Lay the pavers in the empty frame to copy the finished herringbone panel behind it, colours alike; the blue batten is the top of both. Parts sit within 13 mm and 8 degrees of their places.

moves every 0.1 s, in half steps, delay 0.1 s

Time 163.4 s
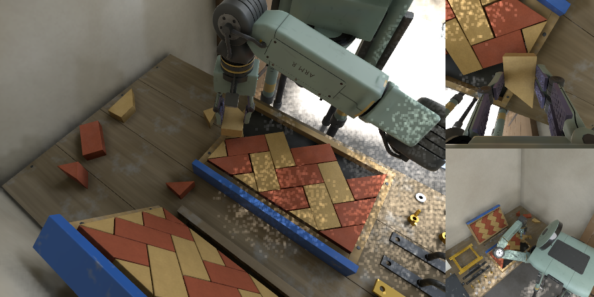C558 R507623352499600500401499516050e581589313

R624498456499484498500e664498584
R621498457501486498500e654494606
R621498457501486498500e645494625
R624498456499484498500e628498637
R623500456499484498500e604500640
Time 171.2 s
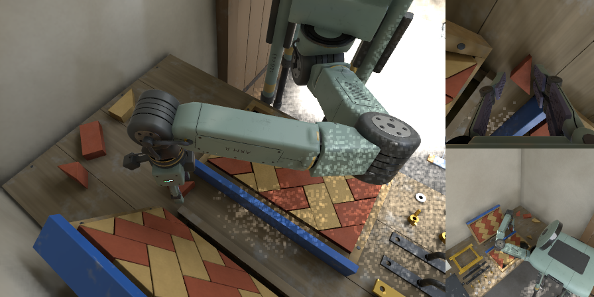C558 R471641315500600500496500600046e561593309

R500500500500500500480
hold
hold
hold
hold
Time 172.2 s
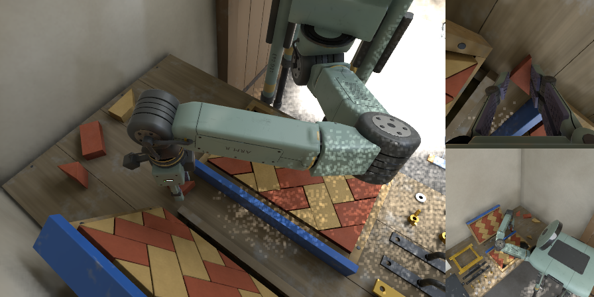C558 R472639315500600500496500600034e561593310

R506440500
R521434502500504500500
R543438504500508500500
R570458504500512500500
R596478506500516500500
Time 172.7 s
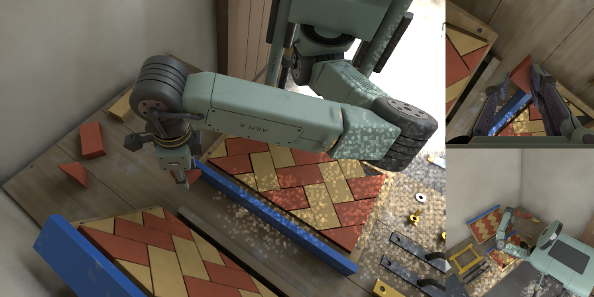C558 R481624316500600500502500600034e568587312

R611492508500520500500
R620498509501522498500
R626500509501522498500e619508535
R630502508501522498500e628502551
R628500509501522498500e622500563
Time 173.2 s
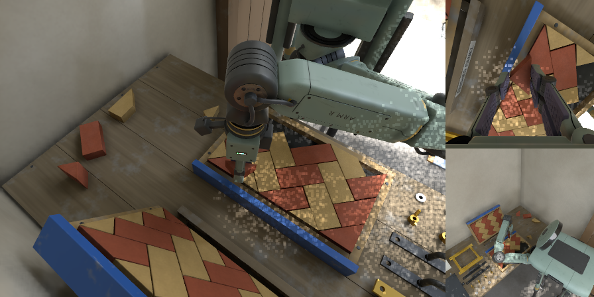C558 R513623318499600499521501598034e599590320

R626502509502522499500e620498578
R626500509502522499500e619494595
R626500509499522498500e608502599
R626500509499524498500e597502611
R631502510501524498500e589498627
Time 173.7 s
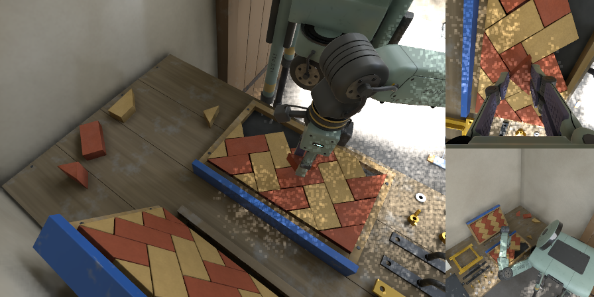C558 R547623321499600499541501591034e630590345

R629502511501522498500e577498633
R624504508502522499500e561500632
R613512507500520500500e546506622
R599522507499518498500e532508605
R571522506499512498500e518502578
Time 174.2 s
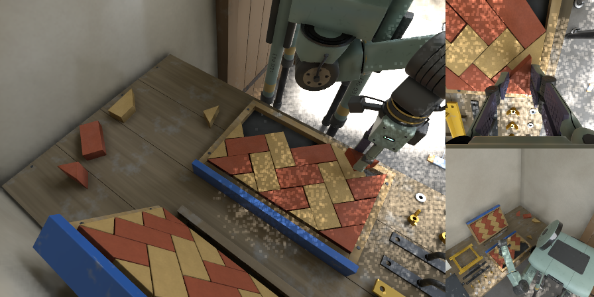C558 R578625323499600500558501582034e645592378

R547516502501508498500e507488556
R521508500e501486529
R508504500e500492513
Re499496504
hold
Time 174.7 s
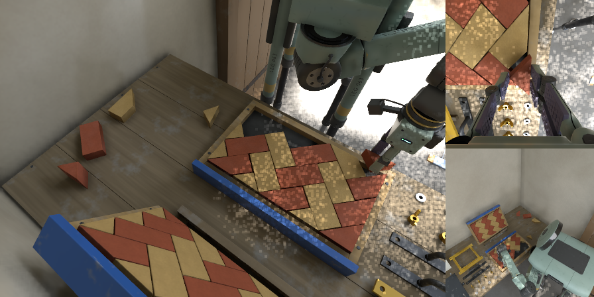C558 R584628324500600500561499580034e645590386

hold
R499502498
R499506498
R498510499
R498512501
R500512500
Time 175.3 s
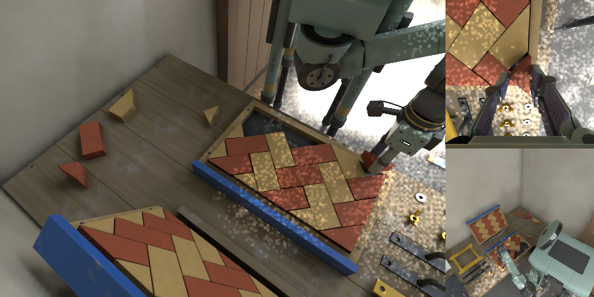C558 R584629323500600500560499580034e646590385

R499512498
R499510498
R498508499
R498506499
R498506499
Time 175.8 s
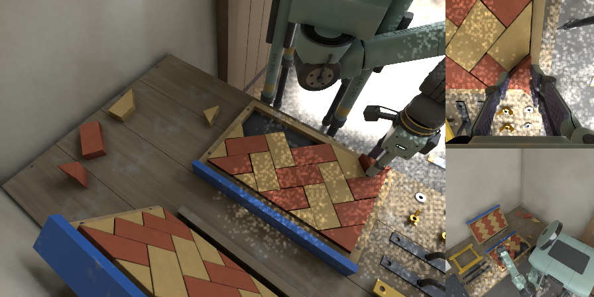C558 R584632323500600500560499580034e646591385

R500510500
R500512500
R500510500
R500510500
R500508500
